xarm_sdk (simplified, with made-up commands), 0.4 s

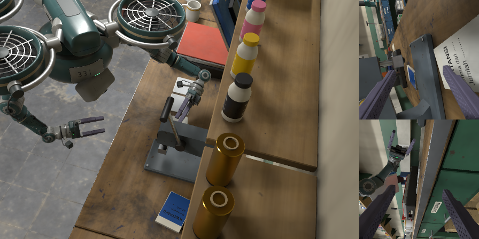R 98 47 7, 22 98 0, 0 0 -100, 80. L 273 335 85, 47 -80 -37, -19 32 -93, 80. Camera 1073 -298 1366, -49 39 -78, 51 85 11
right.set_servo_cartesian([98.3, 46.5, 7.0, -89.9, -0.2, -12.8])
right.set_gripper_position(850)
left.set_servo_cartesian([272.7, 334.9, 85.1, -111.9, -0.1, -149.7])
left.set_gripper_position(850)

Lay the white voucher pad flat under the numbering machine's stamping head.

right.set_servo_cartesian([98.3, 46.5, 6.9, -89.9, -0.2, -12.7])
left.set_servo_cartesian([272.7, 335.1, 81.9, -112.1, -0.1, -149.7])
